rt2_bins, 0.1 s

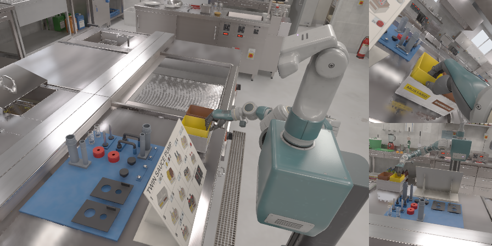R 299 -549 120, 41 0 -91, 91 -2 41, 0, tips 15 42 123, 24 56 125, 6 56 125, -10 43 56, -22 42 51. Base. Camera 215 557 892, 16 -81 -57, -97 -24 8

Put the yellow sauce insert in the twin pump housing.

0 128 128 128 128 128 128 253 128 127 128 128 128 128 128 130 128 128 128 128 128 128 128 128 128 128
